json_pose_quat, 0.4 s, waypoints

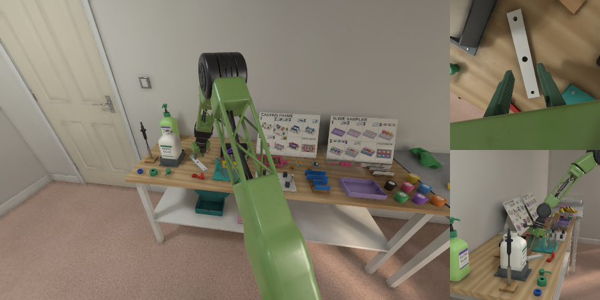R 960 154 66, 31 15 -94, 42 -91 0, 43. Base. Head -12 33. Camera 28 177 718, 82 -17 -55, -21 -98 0
{"arm": {"position": [0.960, 0.154, 0.066], "rotation": [0.039, -0.961, -0.214, -0.169], "gripper": 0.043}, "base": [0.000, 0.000, 0.000], "head": [-0.209, 0.576]}

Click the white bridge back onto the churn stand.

{"arm": {"position": [0.980, 0.163, 0.007], "rotation": [0.039, -0.961, -0.214, -0.172]}, "head": [-0.207, 0.576]}
